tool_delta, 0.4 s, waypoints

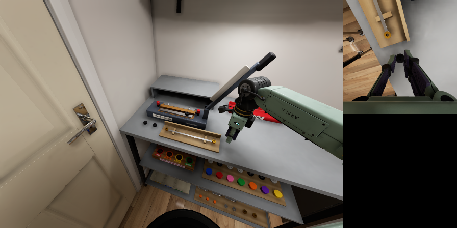R 264 441 364, -1 100 0, 61 0 79, 20. Base. Head 13 40. Camera 508, 0 64 77, 100 0 0

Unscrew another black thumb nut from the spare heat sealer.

R484501540500499548493
